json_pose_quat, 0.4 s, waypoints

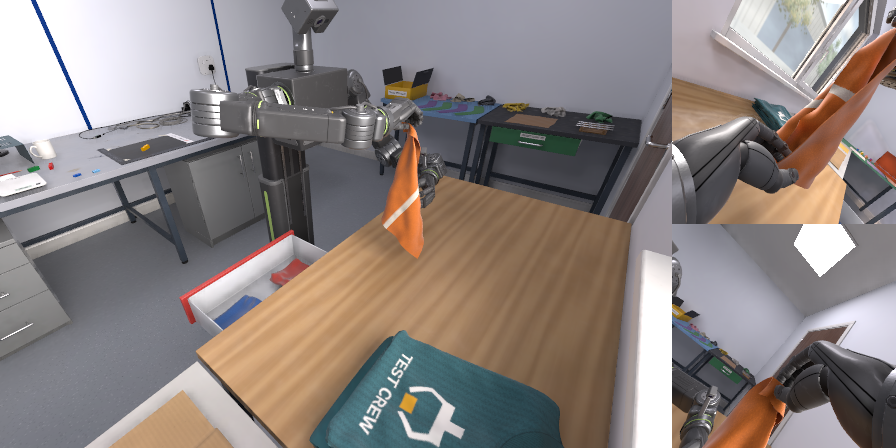R 495 -108 1191, 7 76 -64, 6 64 77, 0, tips 12 38 102, 17 49 105, 4 49 104, -11 45 102, -23 47 92. L 488 -38 963, -42 -88 -21, -90 43 0, 13, tips 13 -28 104, 18 -52 105, 3 -55 105, -11 -52 102, -23 -54 92. Base. Camera 863 -822 1412, -54 64 -54, 77 63 -3
{"right": {"position": [0.495, -0.108, 1.191], "rotation": [0.021, 0.043, 0.905, 0.423], "gripper": 0.000, "thumb": [0.012, 0.038, 0.102], "index": [0.017, 0.049, 0.105], "middle": [0.004, 0.049, 0.104], "ring": [-0.011, 0.045, 0.102], "little": [-0.023, 0.047, 0.092]}, "left": {"position": [0.488, -0.038, 0.963], "rotation": [0.530, 0.416, -0.658, 0.336], "gripper": 0.013, "thumb": [0.013, -0.028, 0.104], "index": [0.018, -0.052, 0.105], "middle": [0.003, -0.055, 0.105], "ring": [-0.011, -0.052, 0.102], "little": [-0.023, -0.054, 0.092]}, "base": [0.000, 0.000, 0.000]}

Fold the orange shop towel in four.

{"right": {"thumb": [0.014, 0.047, 0.098], "index": [0.017, 0.041, 0.102], "middle": [0.004, 0.048, 0.104]}, "left": {"gripper": 0.010, "thumb": [0.013, -0.029, 0.105], "index": [0.018, -0.050, 0.105], "middle": [0.003, -0.052, 0.105], "ring": [-0.011, -0.050, 0.102], "little": [-0.023, -0.052, 0.092]}}
